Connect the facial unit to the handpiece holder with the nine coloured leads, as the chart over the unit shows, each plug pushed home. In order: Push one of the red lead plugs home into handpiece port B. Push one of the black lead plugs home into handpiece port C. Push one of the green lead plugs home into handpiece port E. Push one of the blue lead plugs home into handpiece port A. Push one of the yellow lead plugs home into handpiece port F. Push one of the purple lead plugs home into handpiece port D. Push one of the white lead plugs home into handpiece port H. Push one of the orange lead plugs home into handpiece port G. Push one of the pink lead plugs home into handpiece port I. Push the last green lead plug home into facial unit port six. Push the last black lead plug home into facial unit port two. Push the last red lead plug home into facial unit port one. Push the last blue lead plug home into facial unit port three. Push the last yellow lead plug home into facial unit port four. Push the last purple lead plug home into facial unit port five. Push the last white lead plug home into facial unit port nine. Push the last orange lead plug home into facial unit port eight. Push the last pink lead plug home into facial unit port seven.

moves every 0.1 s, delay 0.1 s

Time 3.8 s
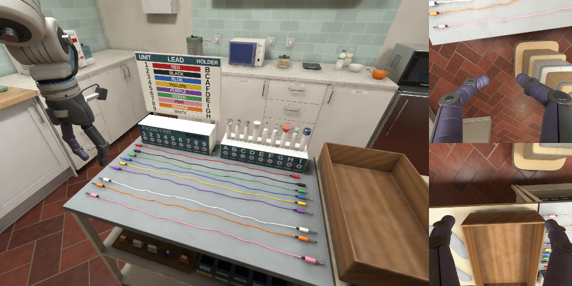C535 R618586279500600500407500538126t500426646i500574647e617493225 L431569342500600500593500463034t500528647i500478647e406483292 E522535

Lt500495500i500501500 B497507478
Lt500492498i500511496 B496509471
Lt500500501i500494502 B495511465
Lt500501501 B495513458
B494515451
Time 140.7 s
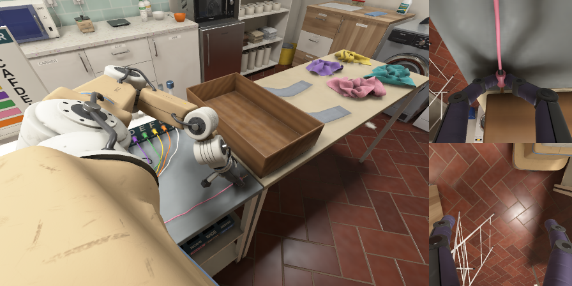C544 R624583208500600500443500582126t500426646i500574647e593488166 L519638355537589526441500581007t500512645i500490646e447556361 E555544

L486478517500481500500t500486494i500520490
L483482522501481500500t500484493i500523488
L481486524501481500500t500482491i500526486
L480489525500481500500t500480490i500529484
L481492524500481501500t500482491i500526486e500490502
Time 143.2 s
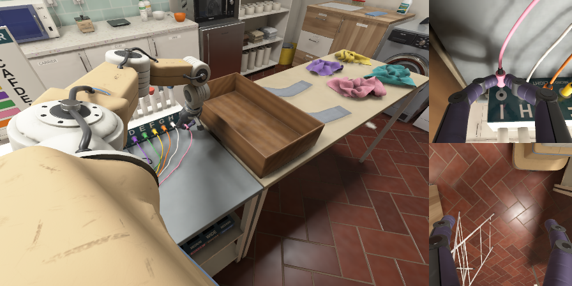C544 R624583208500600500443500582126t500426646i500574647e593488165 L471634420475589537417500444006t500512645i500490646e451549363 E555544

Lt500489495i500517492
L500499499t500490496i500515493
L499499501t500488495i500519491
L497499503t500487494
L497499504
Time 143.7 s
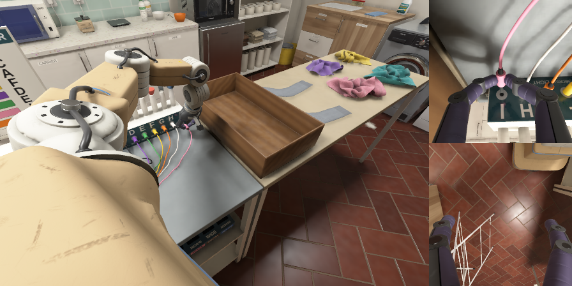C544 R624583208500600500443500582126t500426646i500574647e593488166 L471634421475589538417500444007t500513646i500490646e451550363 E555544

L497499503
L496498504
L495498505
L495498505
L496498504
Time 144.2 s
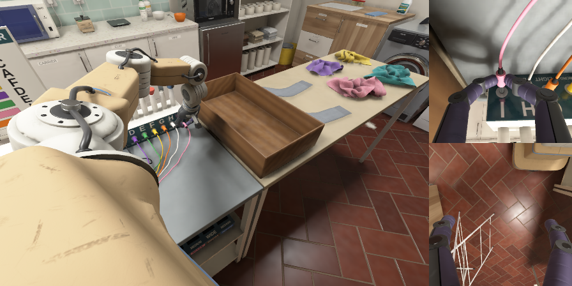C544 R624583208500600500443500582126t500426646i500574647e593488166 L469634424475589538417500444007t500513646i500489646e451550363 E555544

hold
Lt500485493i500521489
Lt500482491i500525486
Lt500480489i500529483
Lt500483492i500524487
Lt500494498i500509497
L499498499t500502500i500499500
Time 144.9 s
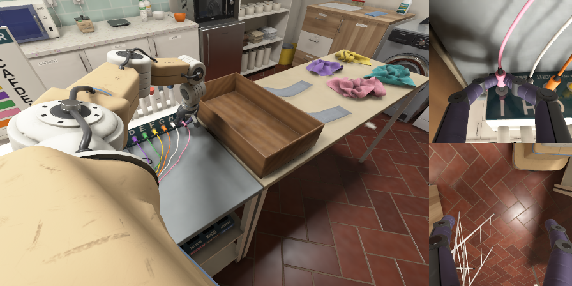C544 R624583208500600500443500582126t500426646i500574647e593488166 L468634425475589538417500444007t500512645i500489646e451550363 E555544

Lt500504500i500497500
Lt500505500i500495500
Lt500506500i500493500
Lt500503500
L500498498
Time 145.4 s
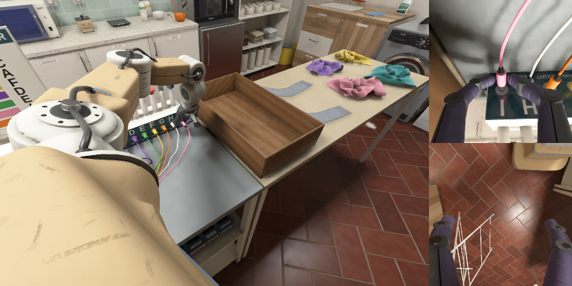C544 R624583208500600500443500582126t500426646i500574647e593488166 L468634425475589538417500444021t500520646i500482646e451550363 E555544

hold
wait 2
L500500498
L499502499
hold
hold
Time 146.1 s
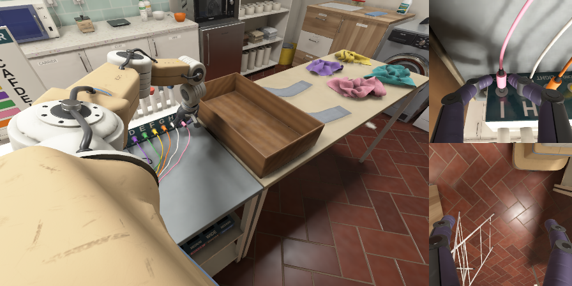C544 R624583208500600500443500582126t500426646i500574647e593488166 L468635425475589538417500444022t500519646i500481646e452550363 E555544

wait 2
Lt500496500i500504500
hold
Lt500496500i500504500
Lt500496500i500504500
Lt500496500i500504500
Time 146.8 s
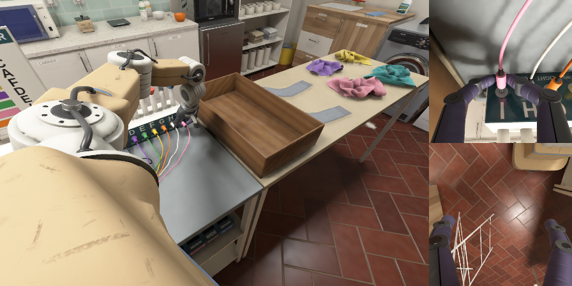C544 R624583208500600500443500582126t500426646i500574647e593488166 L468635425475589538417500444015t500515646i500485646e452550363 E555544

Lt500501500i500504500
Lt500495498i500507497
Lt500484493i500522489
Lt500474486i500533479
Lt500475486i500534479
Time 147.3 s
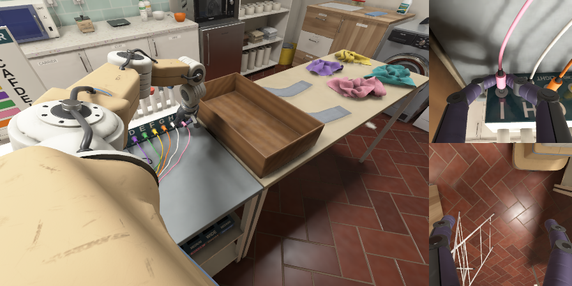C544 R624583208500600500443500582126t500426646i500574647e593488166 L468635425475589538417500444009t500513645i500488646e452550363 E555544

L499498499
L496498504t500476487
L493498510
L490498513
L490498514
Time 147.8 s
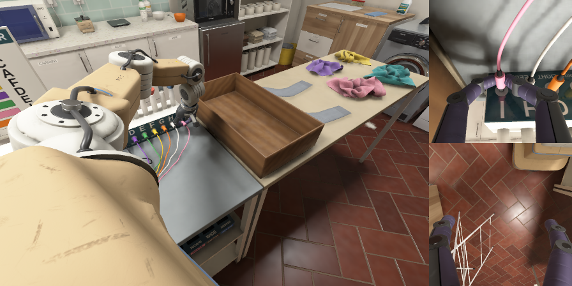C544 R624583208500600500443500582126t500426646i500574647e593488166 L466635428475589537417500445007t500512645i500488645e453551364 E555544

L491498512501499500500i500535479
hold
L498498502
L500498499
L501498498
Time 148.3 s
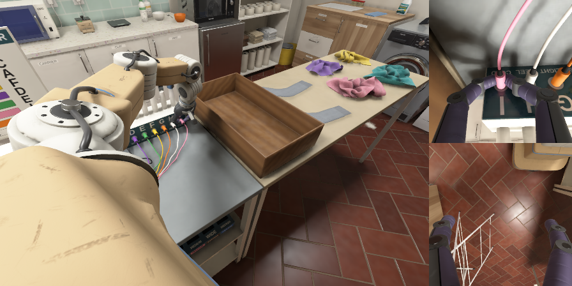C544 R624583208500600500443500582126t500426646i500574647e593488166 L465635430475589537417500444007t500512645i500489645e454551364 E555544

L501497497
hold
hold
hold
Lt500487494i500519491
L500498498t500500499i500501500
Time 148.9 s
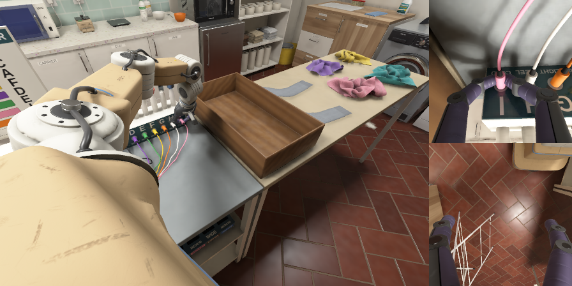C544 R624583208500600500443500582126t500426646i500574647e593488165 L465635429475589538417500444008t500513645i500488646e453551363 E555544

Lt500502500i500498500
L500498498t500503500i500497500
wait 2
Li500499500
Li500498500
Lt500501500
L499497498t500502501i500498501
hold
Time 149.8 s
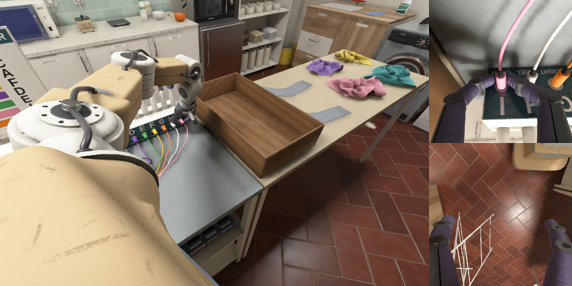C544 R624583208500600500443500582126t500426646i500574647e593488166 L465635429475589538417500444017t500517645i500484646e453550363 E555544

hold
Li500499500
hold
Rt500512500i500488500 L500492498t500503500i500497500
L501480496
Rt500511499i500489499 L505469490500502500500
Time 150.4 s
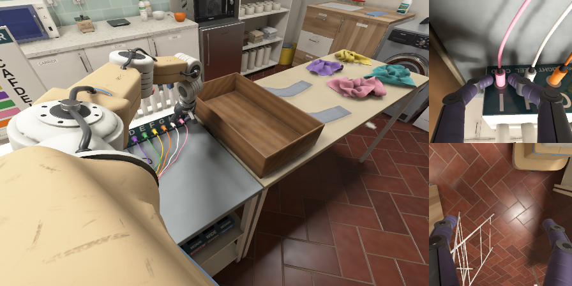C544 R624583208500600500443500582112t500435647i500564647e593488165 L465631429475589538417500444024t500520646i500481647e452549363 E555544

Rt500507499i500490499 L511463480498506499500
Rt500506500i500489500 L516465471497509498500
Rt500505500i500488500 L519471466496512498500e487483499
Rt500506500i500488500e501501501 L522477463495513498500e492479499
Rt500507500i500488500e501501500 L523482460495513498500e496477499
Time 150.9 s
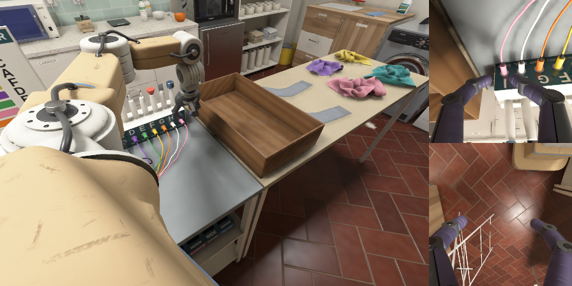C544 R624583208500600500443500582086t500445646i500548647e594488166 L475615414485592537408501460025t500521646i500480647e442539362 E555544

Rt500508500i500488500e501501501 L523485458494513499500e500477499
Rt500508500i500488500 L523486457494513499500e503478499
Rt500508500i500488500 L524487457494513499500e507481500
Rt500508500i500488500 L524488458494513499500e508481500
Rt500508500i500488500 L524488458494513499500e511482500
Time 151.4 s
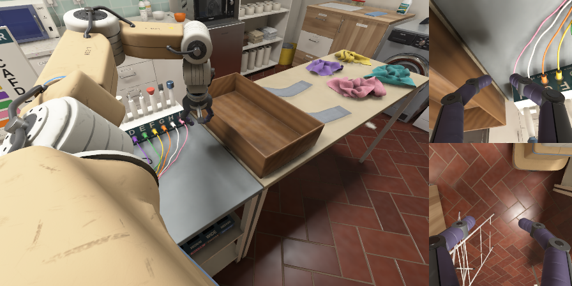C544 R624583208500600500443500582056t500458646i500530647e594488166 L488608392495595532401501484025t500521646i500480647e442528361 E555544

Rt500511500i500494500 L524488457493513500500e515483501
Rt500512500i500495500 L524489457493513500500e519485501
Rt500512500i500496500 L525491458494513500500e521485501
Rt500509500i500499500 L525491458494513500500e524484500
Rt500507498i500487496 L525491457494514501500e527479498
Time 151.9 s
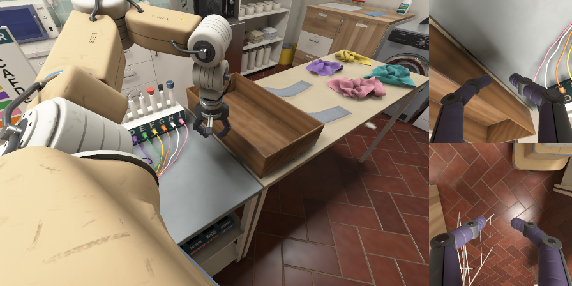C544 R624583208500600500443500582031t500475646i500522647e594488166 L502604369502597522400500508025t500521646i500480647e452520362 E555544

Rt500504500i500499500 L525491457494514501500e530478496
Rt500507498i500490497 L525492458494513501500e531482495
Rt500514496i500483493 L525492458494513501500e532486494
Rt500500501i500504501 L525493458494513501500e534488493
L523494461495512501500e533489492
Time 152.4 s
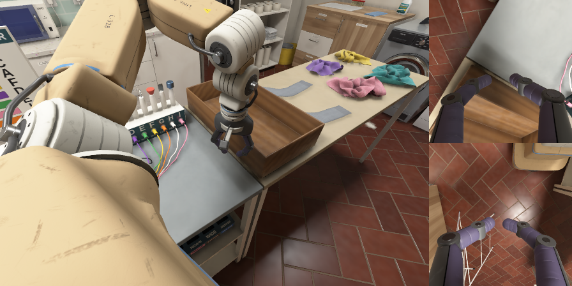C544 R624583208500600500443500582004t500487643i500507642e593488166 L516600347504599513406500533025t500521646i500480647e468510359 E555544

L518496469496510501500
L511498481497506501500
Rt500499500 L504499492
L500499498
hold
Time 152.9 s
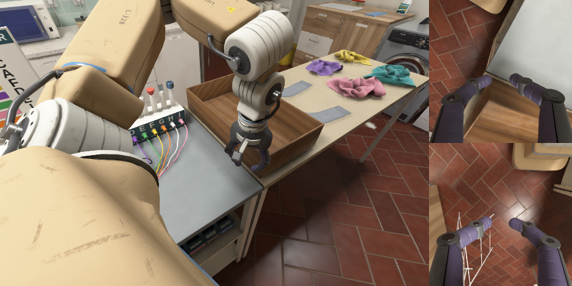C544 R624583208500600500443500582024t500479646i500520646e593488166 L521599338503600509409499542025t500521646i500480647e476508356 E555544

hold
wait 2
R498498499 L499500500
hold
L499499500
hold
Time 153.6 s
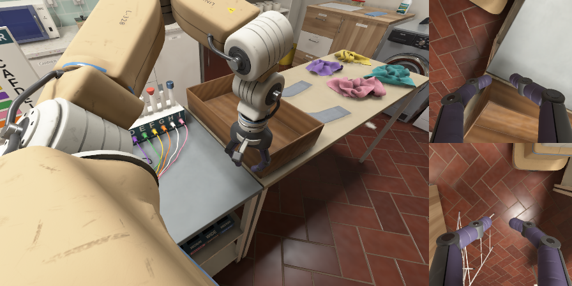C544 R624583208500600500443500582024t500479646i500520646e593488165 L521599338503600508409500542025t500521646i500480647e476508357 E555544

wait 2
B499500503
B498499510
B496497516
B494496523
B493496530
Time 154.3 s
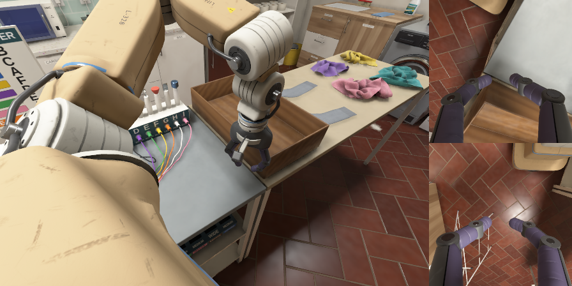C544 R624583208500600500443500582024t500479646i500520646e593488166 L521599338503600508409500542025t500521646i500480647e474508356 E555544

B491495536
B490493542
B489492548
B487492554
B485491559
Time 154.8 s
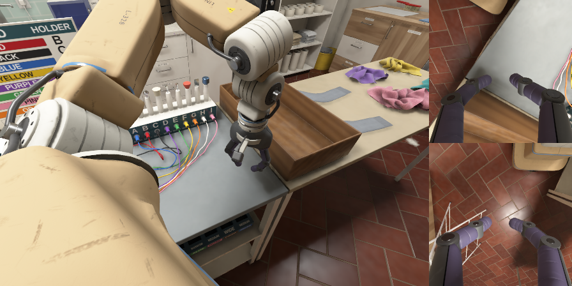C544 R624583208500600500443500582024t500479646i500520646e594488167 L521599338504600508409500542025t500521646i500480647e473508355 E555544

B484490564
B484489568
B483488572
R500499499 B482488575
B482488578
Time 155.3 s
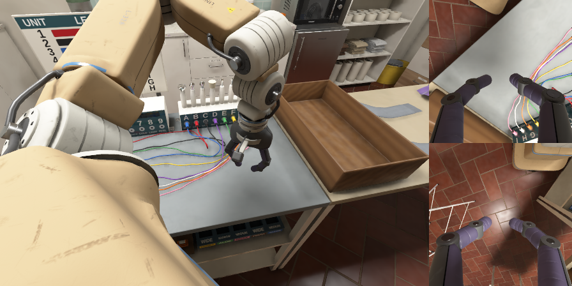C544 R624583208500600500443500582024t500479646i500520646e594488167 L521599338504600508409500542025t500521646i500480647e472508355 E555544

B481487581
B480487581
B480487582
B481486582
B480486584
